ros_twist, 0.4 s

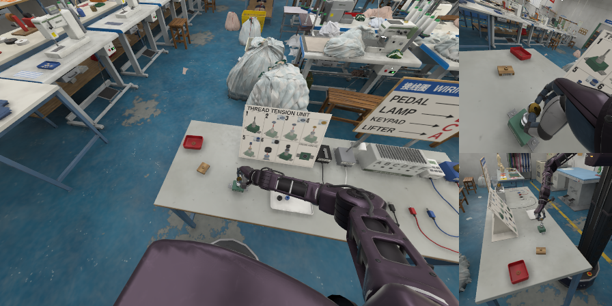R 429 103 94, -20 28 -94, 81 58 0, 11, tips 15 23 91, 15 55 92, 5 37 53, -9 36 48, -19 35 43. Base. Camera 117 25 781, 52 21 -82, 37 -93 0

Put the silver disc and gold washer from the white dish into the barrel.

twist: {linear: {x: -0.001, y: 0.000, z: -0.018}, angular: {x: 0.00, y: 0.00, z: 0.00}}
gripper: {position: 0.000}
thumb: {thumb_x: 0.000, thumb_y: 0.000, thumb_z: 0.000}
index: {index_x: 0.000, index_y: 0.000, index_z: 0.000}
middle: {middle_x: 0.000, middle_y: 0.000, middle_z: 0.000}
ring: {ring_x: 0.000, ring_y: 0.000, ring_z: 0.000}
little: {little_x: 0.000, little_y: 0.000, little_z: 0.000}
cmd_vel: {linear: {x: 0.000, y: 0.000}, angular: {z: 0.000}}
